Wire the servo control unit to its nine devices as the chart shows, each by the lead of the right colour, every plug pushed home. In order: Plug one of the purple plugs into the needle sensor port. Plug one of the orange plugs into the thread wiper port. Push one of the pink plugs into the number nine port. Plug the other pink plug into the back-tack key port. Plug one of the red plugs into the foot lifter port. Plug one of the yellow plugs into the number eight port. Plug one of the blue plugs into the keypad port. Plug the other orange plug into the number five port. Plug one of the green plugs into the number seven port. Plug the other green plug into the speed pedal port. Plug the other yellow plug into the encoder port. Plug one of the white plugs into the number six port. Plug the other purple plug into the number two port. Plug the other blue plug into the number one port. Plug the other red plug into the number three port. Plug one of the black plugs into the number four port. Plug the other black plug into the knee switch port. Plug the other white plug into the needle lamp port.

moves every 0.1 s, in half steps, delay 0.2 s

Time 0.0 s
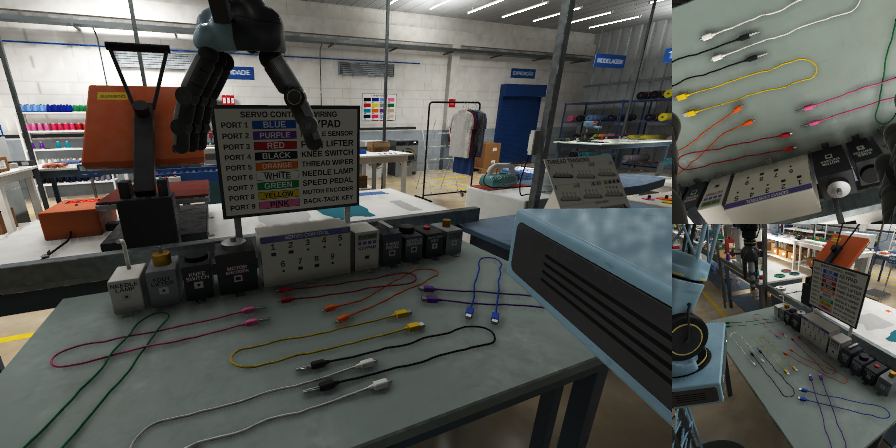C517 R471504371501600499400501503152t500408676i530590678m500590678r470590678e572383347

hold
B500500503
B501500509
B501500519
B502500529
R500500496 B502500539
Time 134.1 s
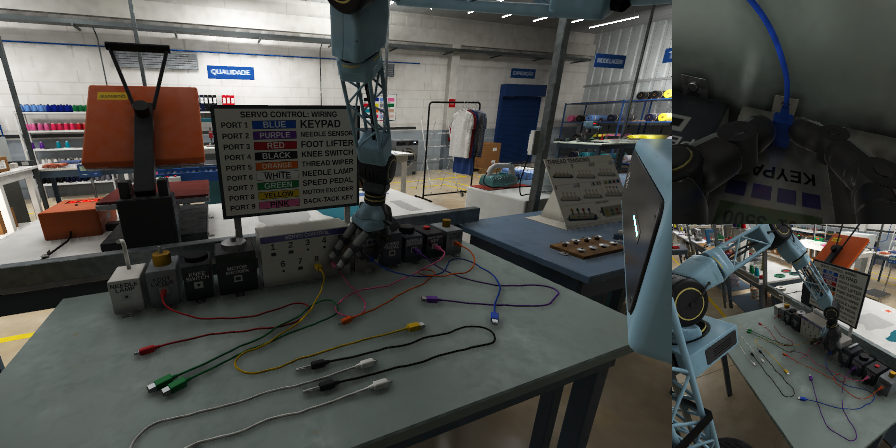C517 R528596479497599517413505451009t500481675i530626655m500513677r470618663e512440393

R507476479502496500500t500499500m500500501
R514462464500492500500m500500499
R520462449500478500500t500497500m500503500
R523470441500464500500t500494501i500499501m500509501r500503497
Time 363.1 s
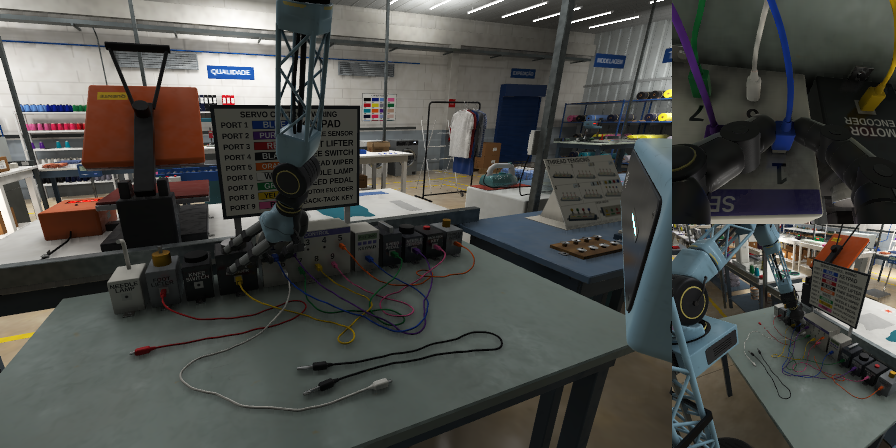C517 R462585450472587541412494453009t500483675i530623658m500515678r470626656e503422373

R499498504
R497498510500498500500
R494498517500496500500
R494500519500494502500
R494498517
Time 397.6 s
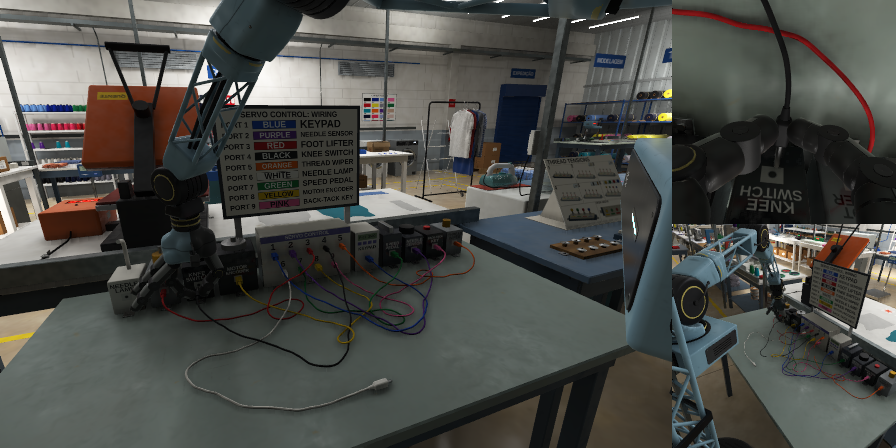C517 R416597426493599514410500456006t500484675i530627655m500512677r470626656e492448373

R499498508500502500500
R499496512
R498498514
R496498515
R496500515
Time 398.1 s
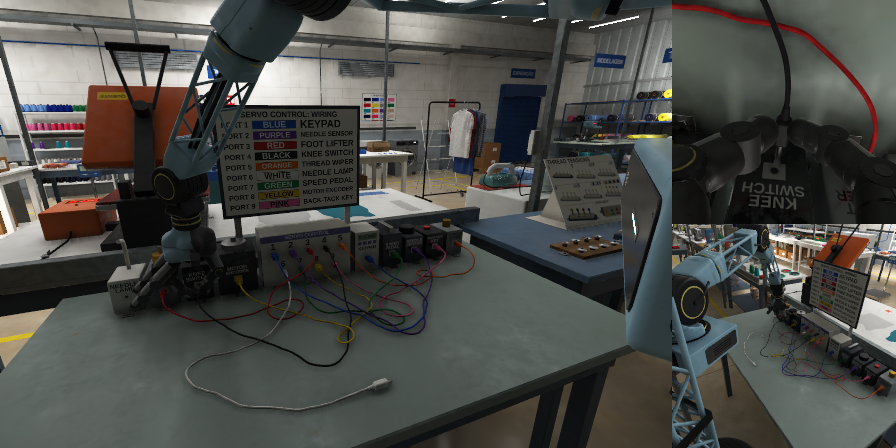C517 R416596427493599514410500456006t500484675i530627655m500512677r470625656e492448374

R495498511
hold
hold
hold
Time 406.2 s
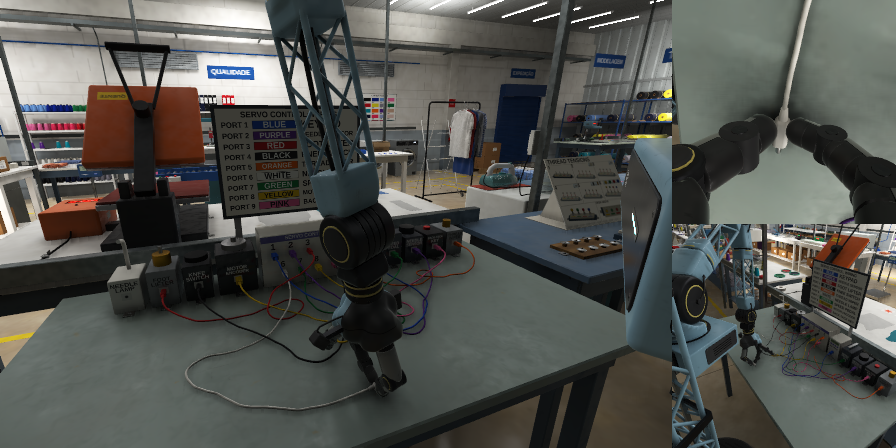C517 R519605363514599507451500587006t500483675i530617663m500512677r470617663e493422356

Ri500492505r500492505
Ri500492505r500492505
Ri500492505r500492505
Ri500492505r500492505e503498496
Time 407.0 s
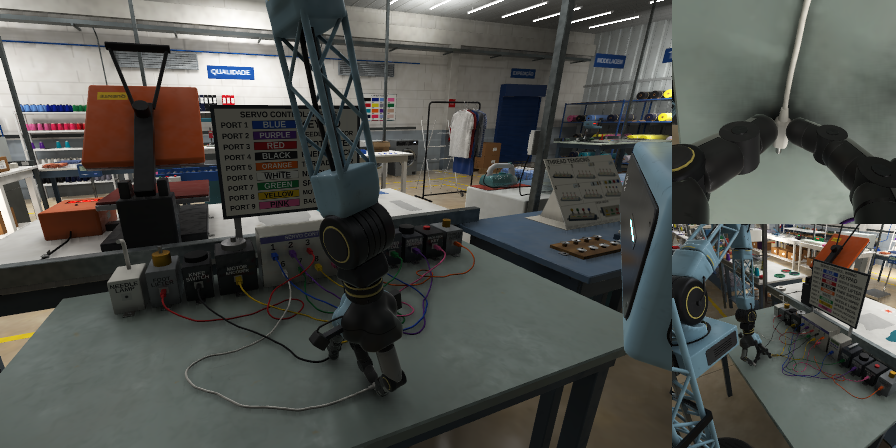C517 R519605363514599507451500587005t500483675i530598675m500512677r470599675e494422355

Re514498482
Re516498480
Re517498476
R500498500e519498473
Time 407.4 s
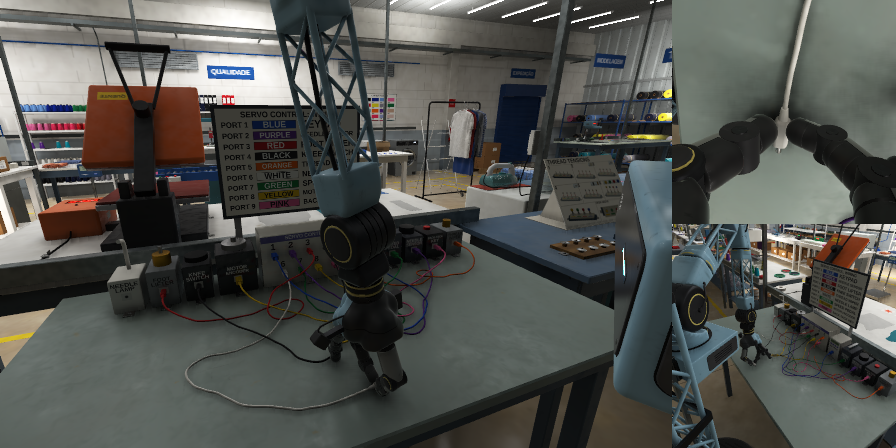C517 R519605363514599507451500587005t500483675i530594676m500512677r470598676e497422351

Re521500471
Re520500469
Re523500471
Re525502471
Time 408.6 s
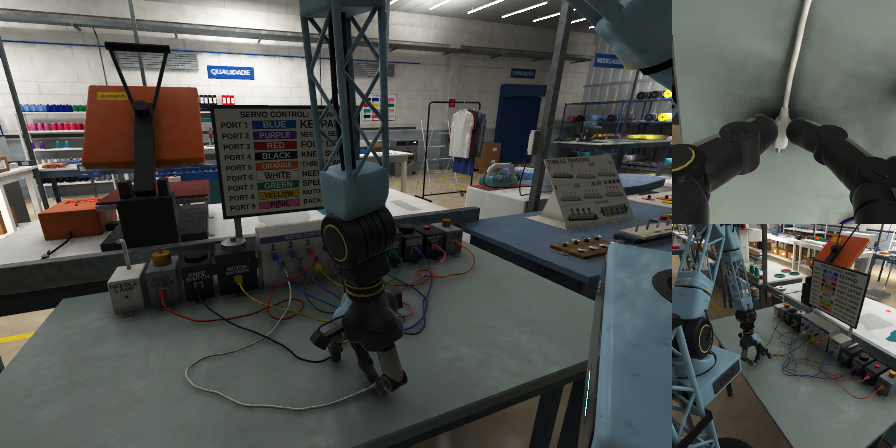C517 R519605363513599507451500587005t500483675i530594676m500512677r470598676e511423335

Re505504489
hold
hold
hold
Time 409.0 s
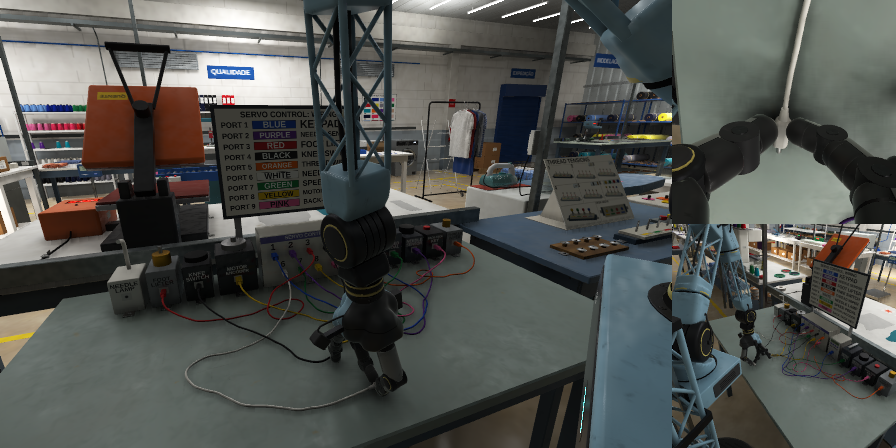C517 R519605363514599507451500587005t500483675i530594676m500512677r470598676e512423333

hold
R500486500
R496470500
R486450504500498500500
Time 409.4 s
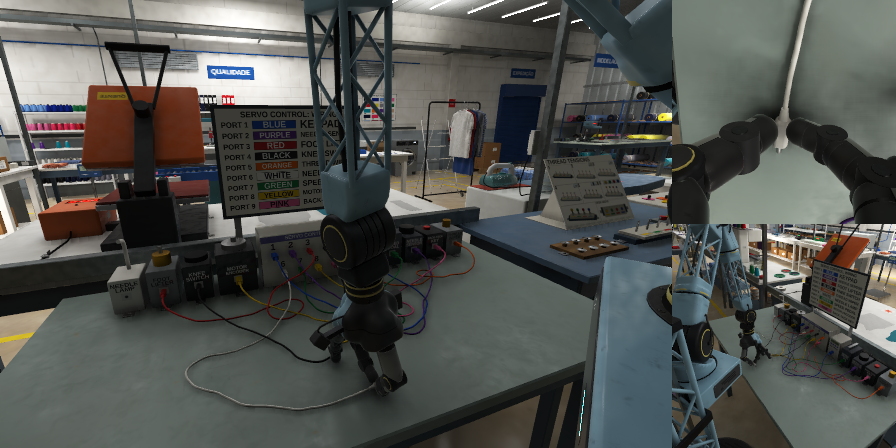C517 R519605363514599507451500587005t500483675i530594676m500512677r470598676e512424333

R471440510500492500500e536462447
R444436519502486500500e532468448
R423442526502480498500e517480456
R403460530500474498500e496498470
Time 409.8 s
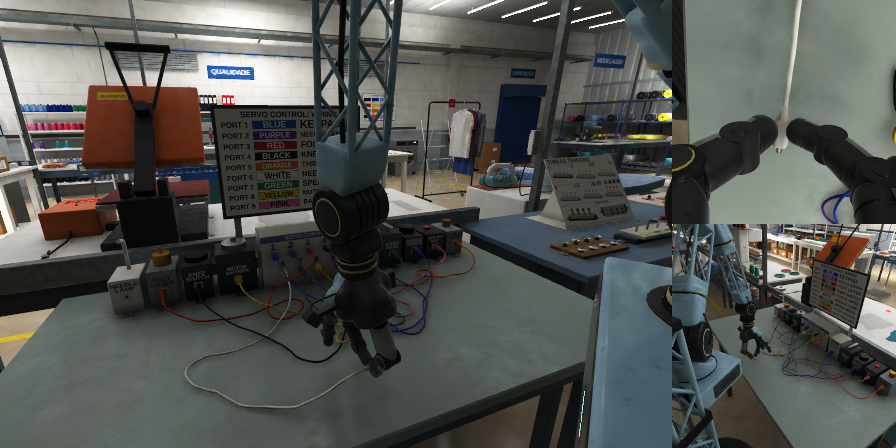C517 R513593365513599508447500585005t500483675i530594676m500512677r470597676e520415323

R395480533500472498500e480514486
R392492535502470500500e470524500
R392498535502468500500e467526508
R391502534500466500500e465530514
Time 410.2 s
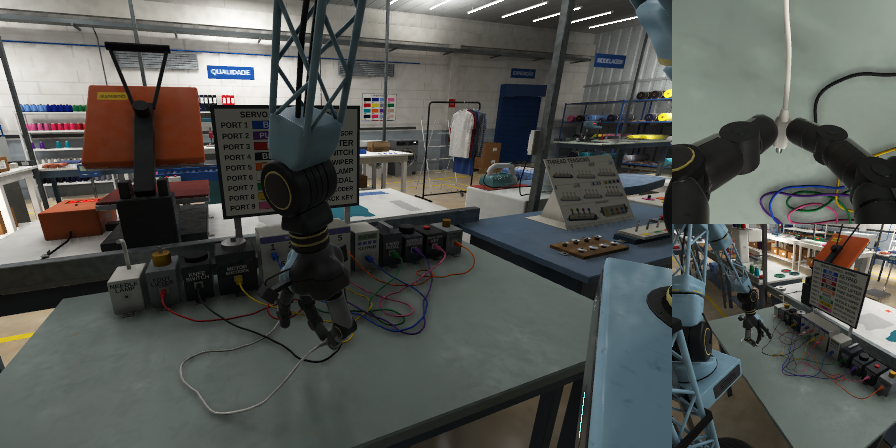C517 R492587372512599511431501573005t500483675i530594676m500512677r470597676e517417319

R391502534500464500500e466532516
R391500534500464502500
R393500533500462502500
R394502535502462502500
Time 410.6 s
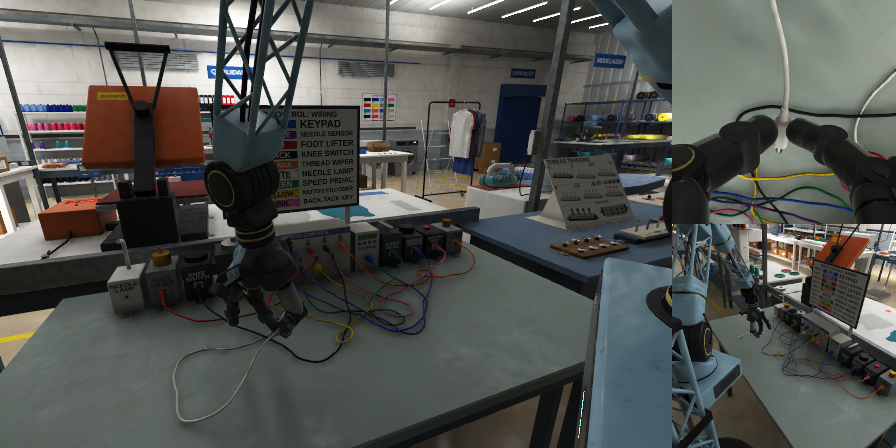C517 R472587378510599513417501555005t500483675i530594676m500512677r470597676e511422321

R394502535502462502500
R393502533500462502500
R394500535500462502500
R394500535500462502500
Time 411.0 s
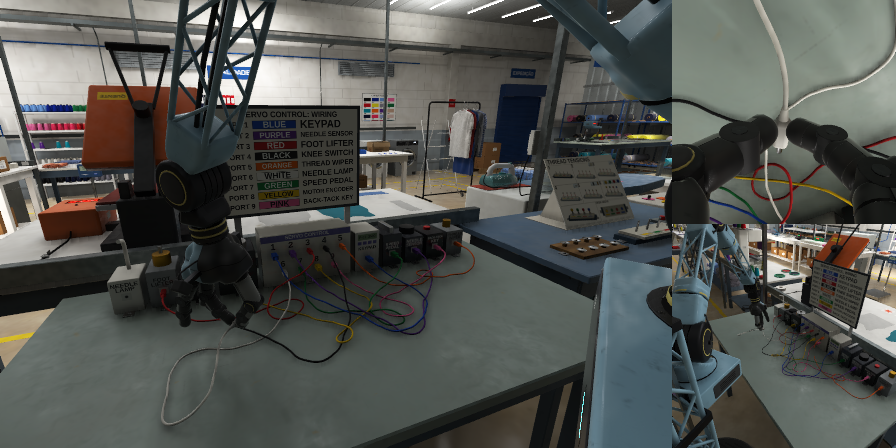C517 R447588386506599516404502528005t500483675i530594676m500512677r470597676e503432329

R391500534500462502500
R394500535500462502500
R394500537502464504500
R394502535502466504500
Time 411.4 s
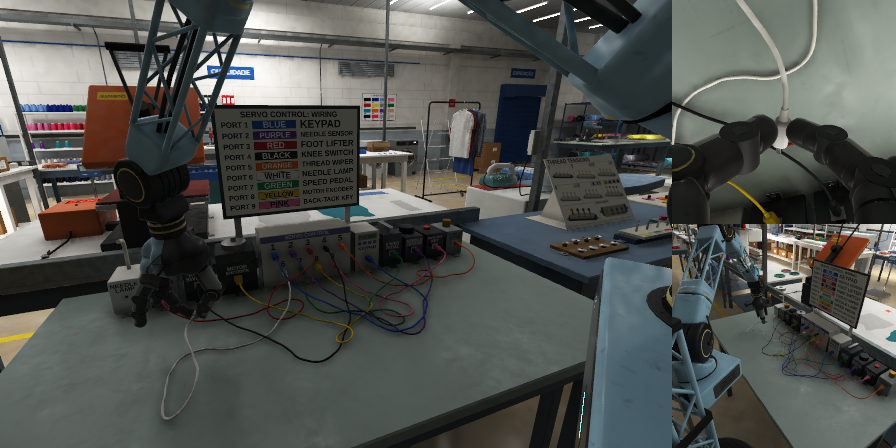C517 R427588392502599516400502504005t500483675i530594676m500512677r470597676e498439335

R393502533500466502500
R394504537500468502500
R394506539500470502500e466586534
R400514538500472504500
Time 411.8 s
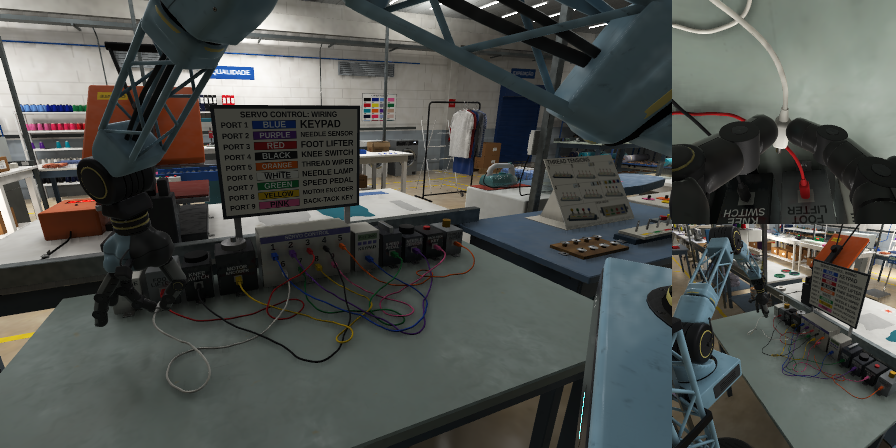C517 R404588400498599516402502478005t500483675i530594676m500512677r470597676e492452343

R408524541500476504500
R425534545502482502500
R437540546502486502500
R455534542500490504500
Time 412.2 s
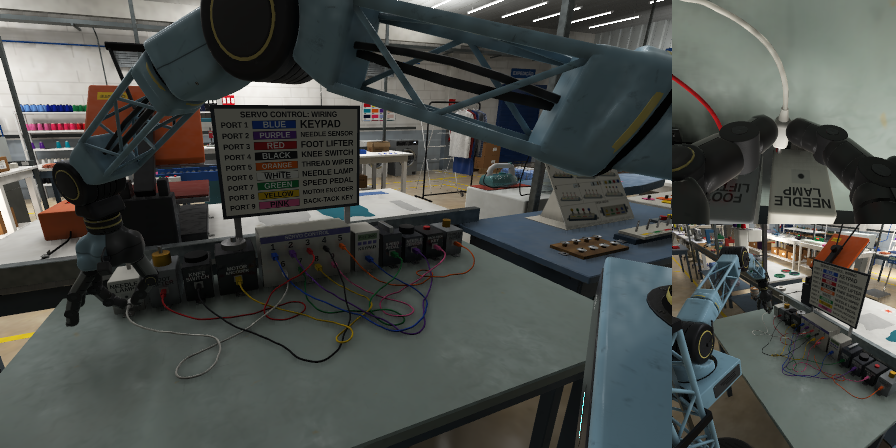C517 R384592408495599515408501461005t500483675i530594676m500512677r470597676e484473351

R472522538500496504500
R489508524
hold
hold
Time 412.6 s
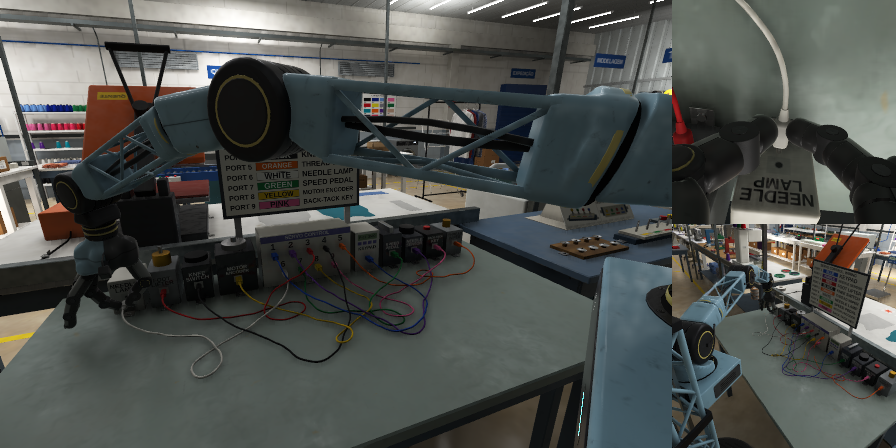C517 R376598416493599515410501455005t500483675i530594676m500512677r470597676e481495357

hold
Ri500505498r500506496
Ri500516491r500515491
Ri500516491r500516490
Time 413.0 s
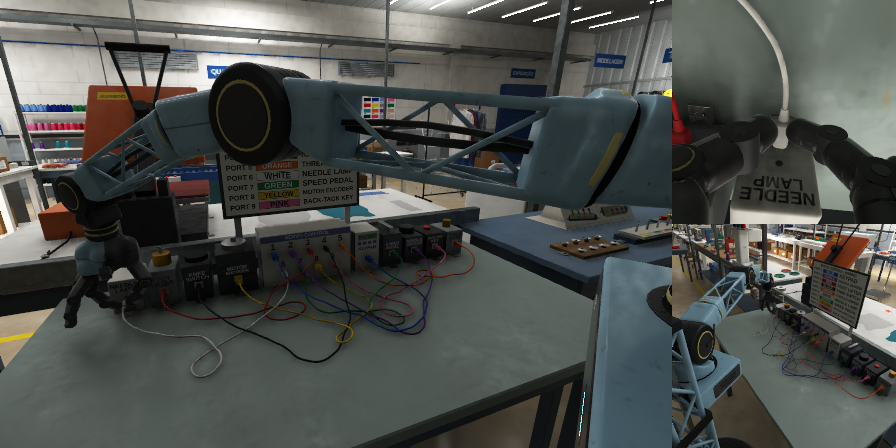C517 R376598417493598516410500456005t500483675i530595676m500512677r470598675e481496357

Ri500516490r500516490
Ri500515490r500515489
Ri500512491r500512490
Ri500510492
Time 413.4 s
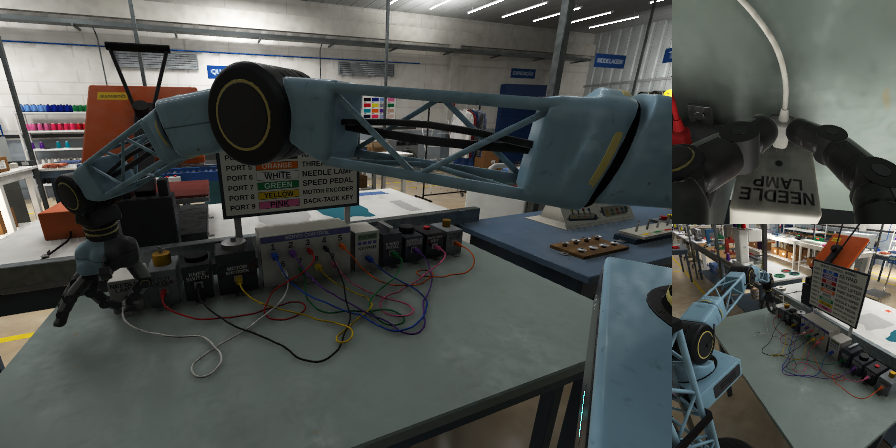C517 R376598417493598516410500456005t500483675i530612666m500512677r470617664e481496357

Ri500507494r500505495
Rr500505495
hold
hold
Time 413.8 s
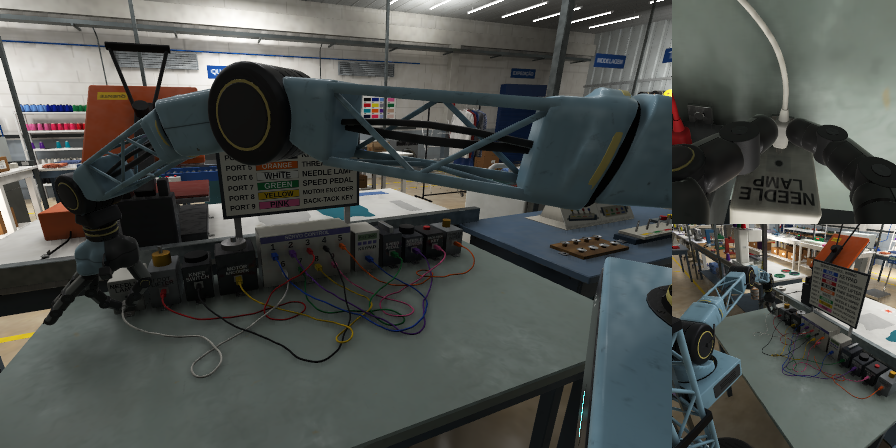C517 R376598417493598516410500456005t500483675i530626656m500512677r470624658e481496357

R498498502
R495496507500502500500
R493496511500504500500
R494498513
R494498515
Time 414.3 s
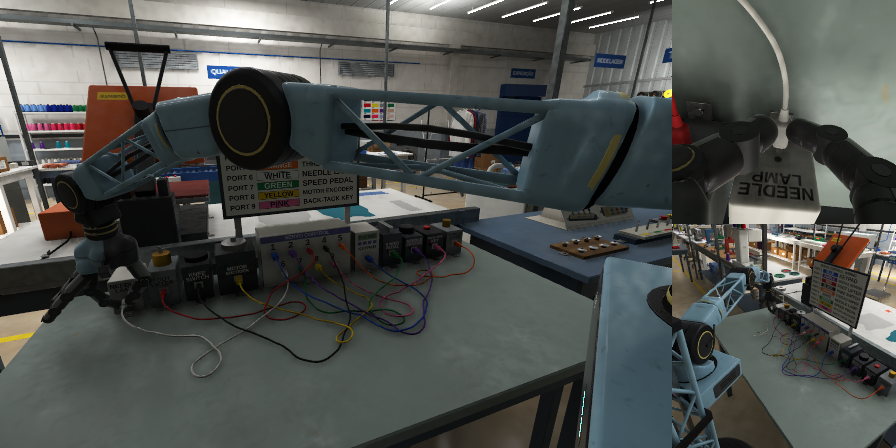C517 R375597418493598516410500457005t500483675i530626656m500512677r470624658e481499358

R496500513
R495500511
hold
R499500506
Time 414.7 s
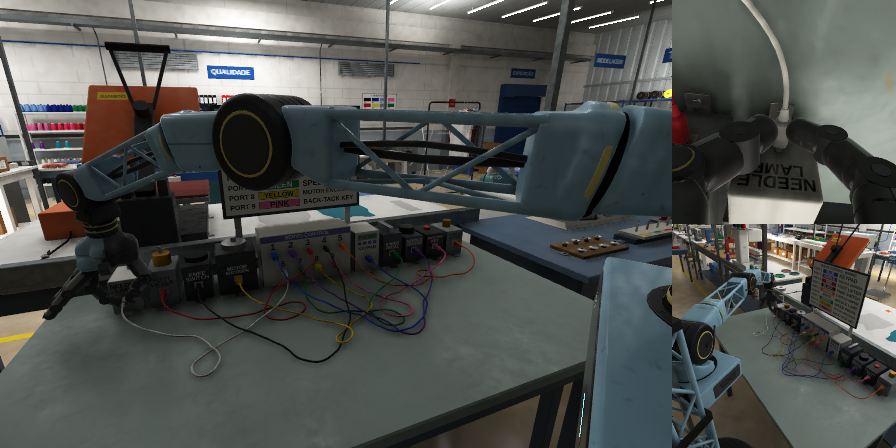C517 R374597420493599516410500457005t500483675i530626656m500512677r470624658e480504359

hold
hold
hold
R497500506
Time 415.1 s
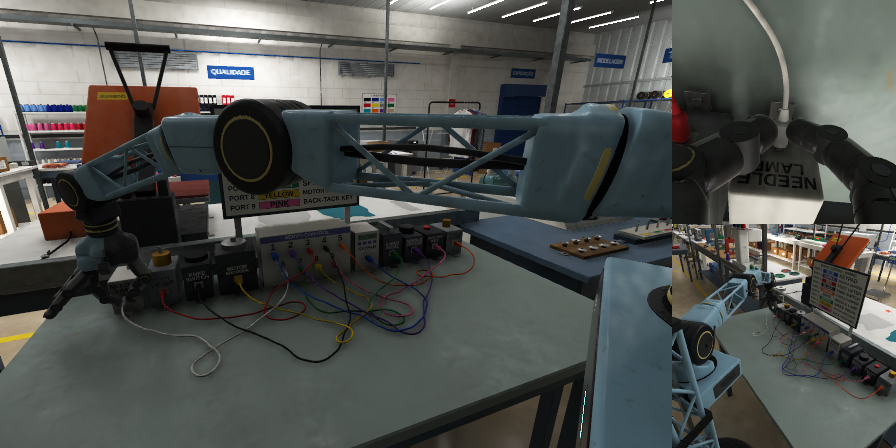C517 R374597420493599516410500457005t500483675i530626656m500512677r470624658e480505359

R496500513500496500500
R496502517500492500500
R494502519502490502500
R496502517502492502500
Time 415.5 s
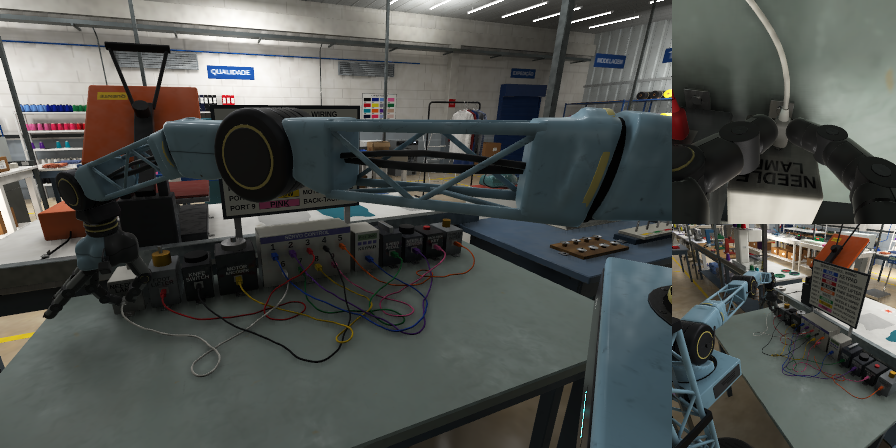C517 R373597421493599515411500455005t500483675i530626656m500512677r470624657e481510360

R496500513
hold
hold
hold
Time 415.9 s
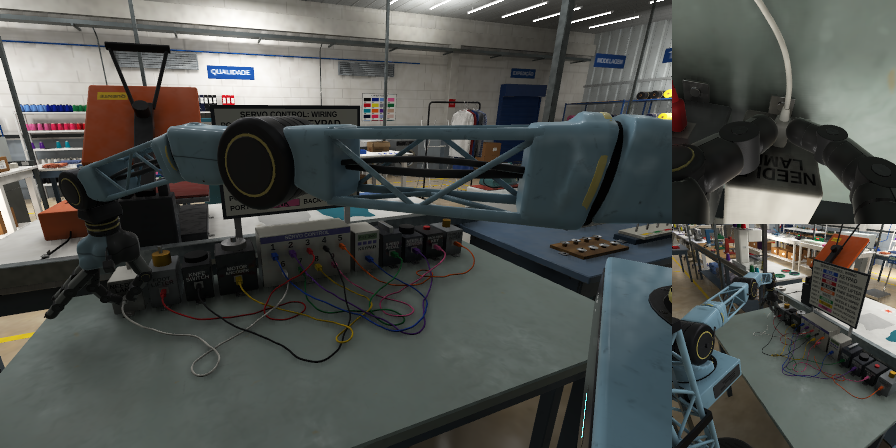C517 R373597421492599515412500452005t500483675i530626656m500512677r470624657e481511360

R500498504t500513494m500479490r500502498
R503490494t500499500m500499500r500501500
R509474479m500501500
R515460462t500499500
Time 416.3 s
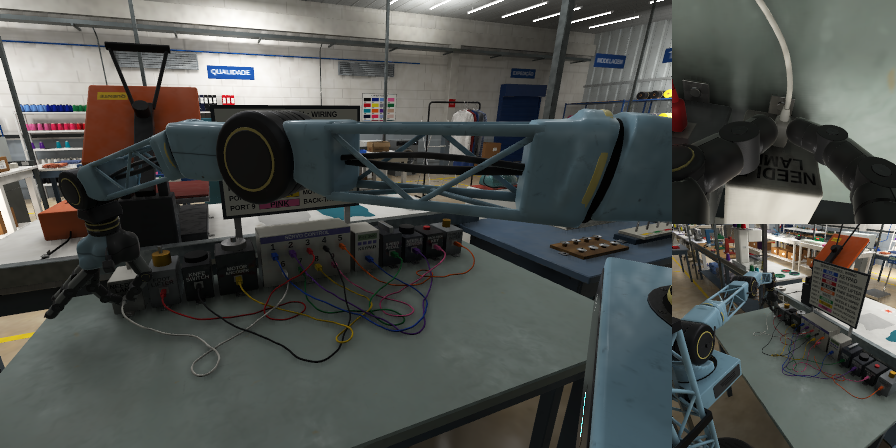C517 R373597421492599515412500452006t500483675i530626656m500512677r470624658e481509360

R521450441t500498500r500499501
R528454430t500494501i500499501m500507501r500500501
R537456423t500490501m500511501r500501500
R547456424t500488501m500513501
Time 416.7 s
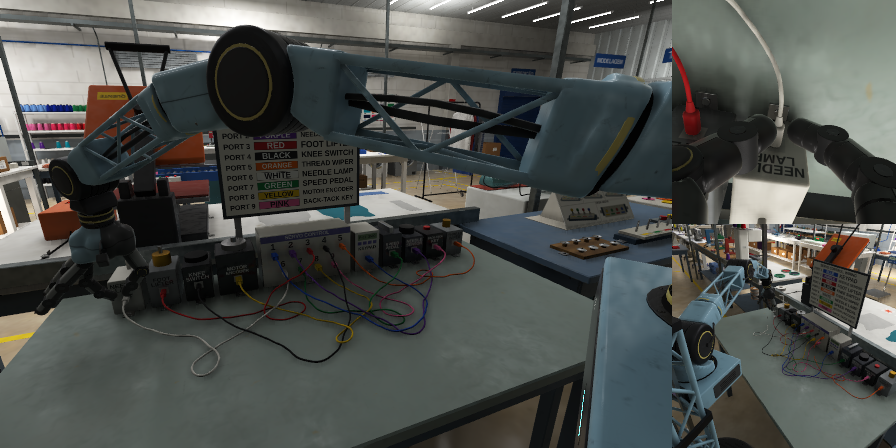C517 R377588411491598516412500452010t500481675i530626656m500514677r470624657e483481354

R555456425t500487501m500513500
R563456426t500487500m500512500
R571454425t500492500m500509500
R579450422t500496500
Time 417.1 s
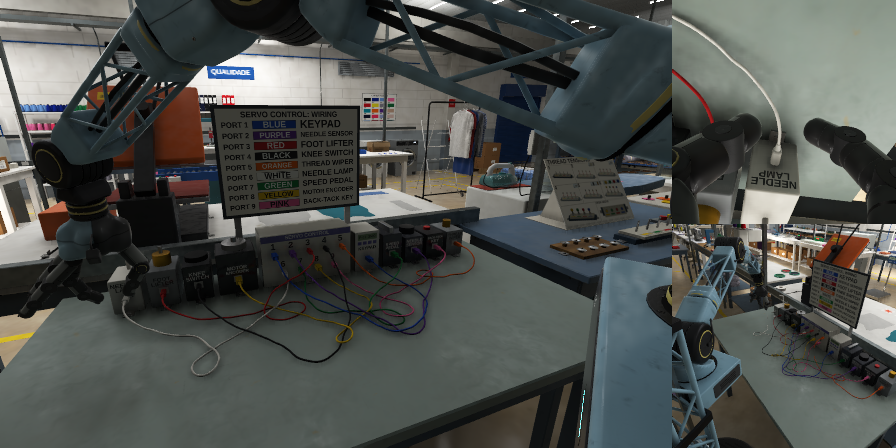C517 R387580397491598516412500452035t500469676i530625656m500528678r470624657e487462346

R585448419
R583450421
R578452426
R565460438
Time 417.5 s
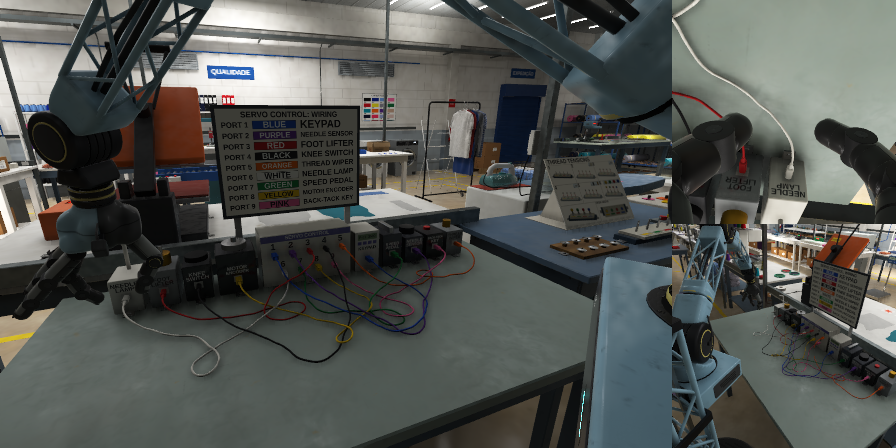C517 R406569378490598516412499452048t500463676i530625657m500534678r470625657e502435334

R554466449
R540476461
R529482472
R516490486
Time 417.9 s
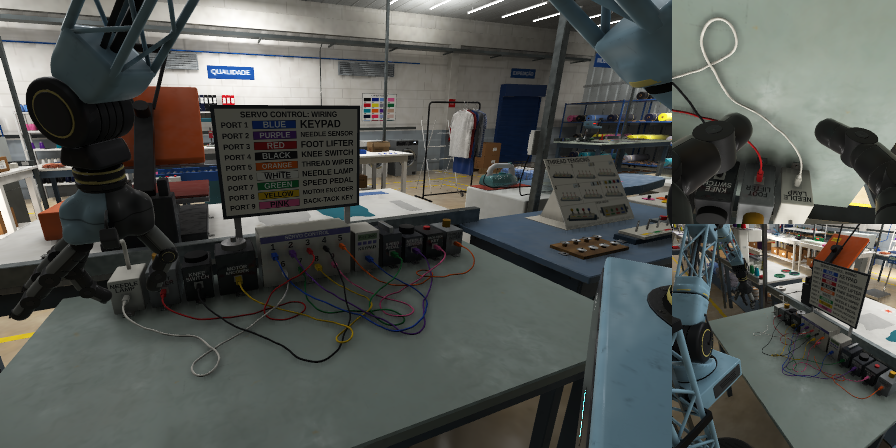C517 R417561367491598516412500452048t500463676i530625657m500535678r470625657e511423327

hold
hold
R498500500
hold
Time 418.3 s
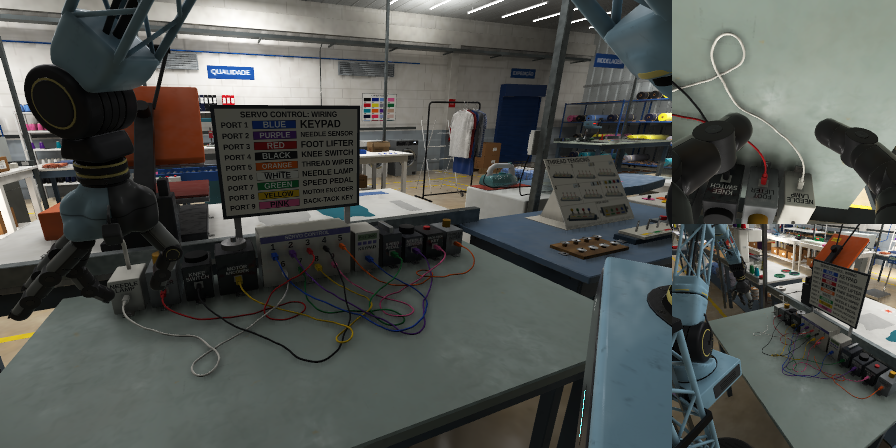C517 R420560365491598516412500452048t500463676i530625657m500535678r470625657e513421326

R500500500
hold
hold
hold
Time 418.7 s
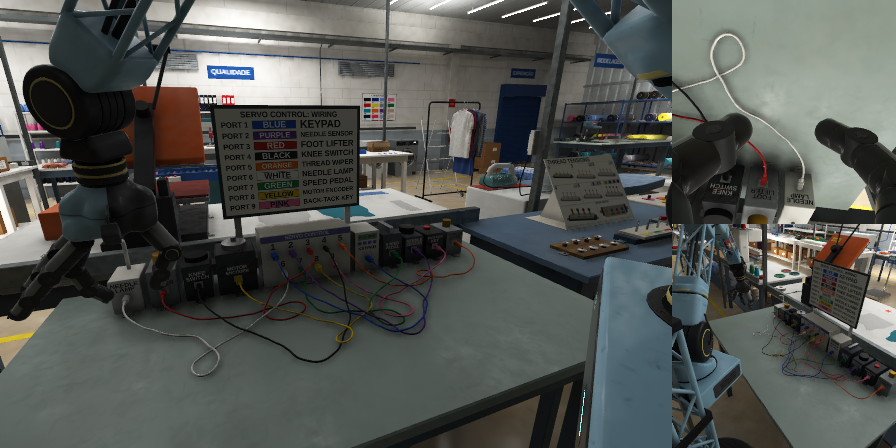C517 R419560365492598516412500452048t500463676i530625657m500535678r470625657e513421326

hold
hold
hold
hold
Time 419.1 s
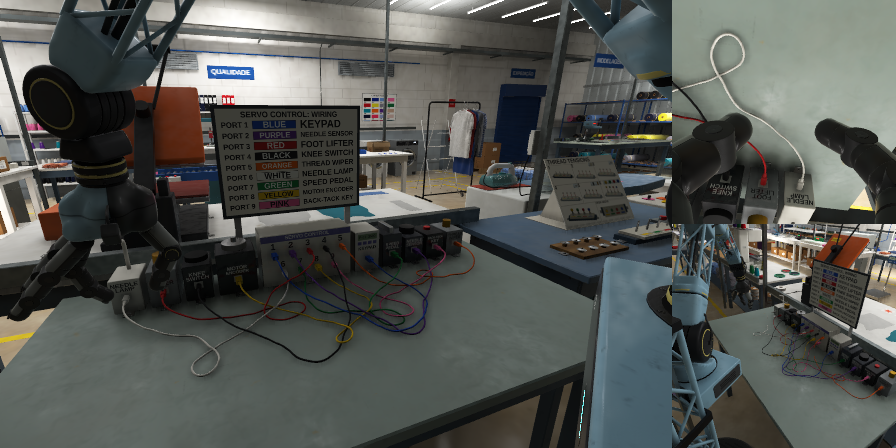C517 R419560365492598516412500452048t500463676i530625657m500535678r470625657e513421326

done
